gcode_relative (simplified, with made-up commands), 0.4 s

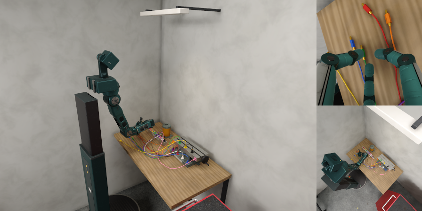R 416 177 930, -4 53 -85, 46 -74 -49, 24, tips 0 -20 152, 18 10 153, -18 10 152. Base. Camera -559 -1320 1940, 59 71 -37, 77 -64 2

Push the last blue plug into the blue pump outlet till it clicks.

G91 G1 X-34.5 Y24.4 Z-6.7 A11.7 B16.3 C-0.9 S24.2
